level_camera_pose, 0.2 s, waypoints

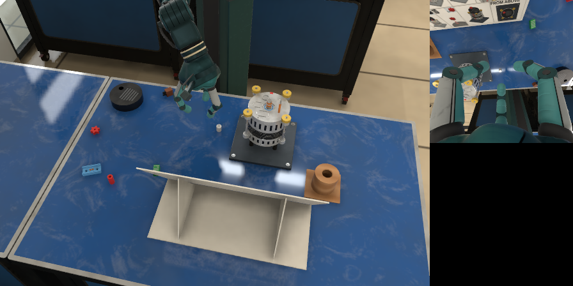R -43 740 721, 0 100 0, -67 0 74, 52, tips 0 -35 152, 30 17 152, -29 17 153. Base. Camera 981, -1 78 63, 100 1 0
R489685430500600500433500574052t500500500i500500500m500500500 B500500500

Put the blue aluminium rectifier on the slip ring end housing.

R474687429500600500440500580055t500499500i502501500m498501500
